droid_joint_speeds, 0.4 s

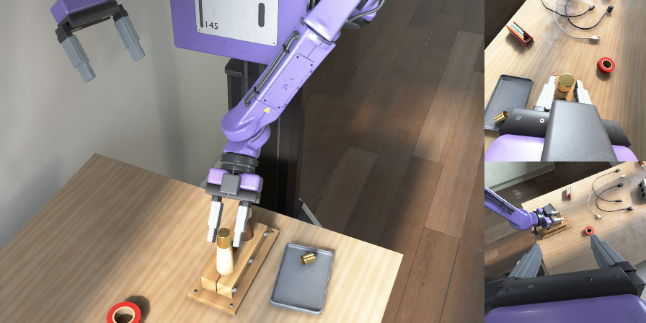R joints 168 11 19 97 35 -57 128, 533 -68 407, 31 57 -76, 93 -36 10, 94. L joints 131 12 26 112 32 48 -63, 605 154 121, 76 8 -64, 9 -100 -1, 38. Torso joints 752. Camera 1251 436 952, -69 -26 -67, -35 94 -1

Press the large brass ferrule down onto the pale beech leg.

[-0.01, 0.00, 0.00, 0.00, 0.00, 0.00, 0.00, 0.00, 0.10, 0.01, 0.01, 0.00, 0.15, -0.07, -0.10, 0.60, 0.000]
